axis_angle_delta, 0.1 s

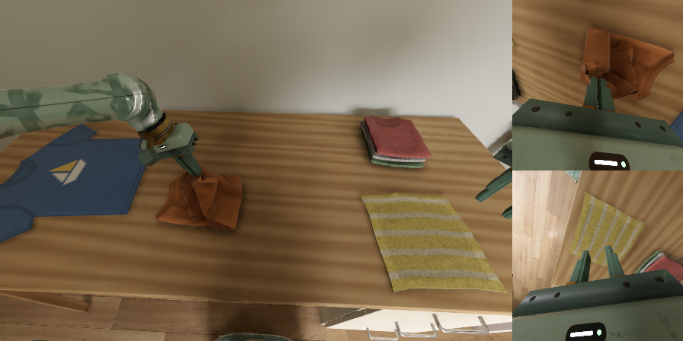R 358 -389 1052, -1 1 -100, 78 62 0, 28. L 481 174 953, 0 -37 -93, 4 93 -37, 4. Base. Head 3 50. Camera 147 4 1358, 64 3 -77, 5 -100 0

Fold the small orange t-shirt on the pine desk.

left gripper: 0.4
base: 0.0 0.0 0.0
head: 0.0 0.1
